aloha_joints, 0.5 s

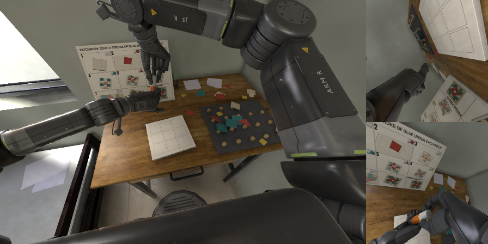R joints 110 7 -89 76 -90 101 -84, 480 27 1214, -28 16 -95, 83 -46 -33, 15, tips 14 31 124, 23 61 125, 6 61 125, -10 43 56, -22 42 51. L joints 72 49 -82 119 32 -25 -39, 510 47 1115, 94 -20 -28, 25 96 13, 0, tips 54 -100 78, 23 -50 63, 5 -47 69, -12 -47 72, -30 -56 82. Torso joints 388. Base. Head -10 52. Camera 67 -12 1473, 60 -11 -79, -17 -98 0
[1.258, 0.858, -1.439, 2.081, 0.562, -0.444, -0.684, 0.00, 0.054, -0.100, 0.078, 0.023, -0.050, 0.063, 0.005, -0.047, 0.069, -0.012, -0.047, 0.072, -0.030, -0.056, 0.082, 1.919, 0.127, -1.546, 1.318, -1.569, 1.755, -1.466, 0.16, 0.014, 0.031, 0.124, 0.023, 0.061, 0.125, 0.006, 0.061, 0.125, -0.010, 0.043, 0.056, -0.022, 0.042, 0.051, 0.388, 0.000, 0.000, 0.000, -0.176, 0.908]

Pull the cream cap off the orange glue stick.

[1.294, 0.840, -1.468, 2.068, 0.592, -0.459, -0.709, 0.00, 0.054, -0.100, 0.078, 0.023, -0.050, 0.059, 0.005, -0.046, 0.065, -0.012, -0.047, 0.068, -0.029, -0.054, 0.080, 1.920, 0.127, -1.546, 1.319, -1.569, 1.756, -1.464, 0.01, 0.018, 0.047, 0.119, 0.022, 0.051, 0.122, 0.006, 0.051, 0.121, -0.011, 0.042, 0.057, -0.021, 0.041, 0.051, 0.388, 0.000, 0.000, 0.000, -0.174, 0.905]
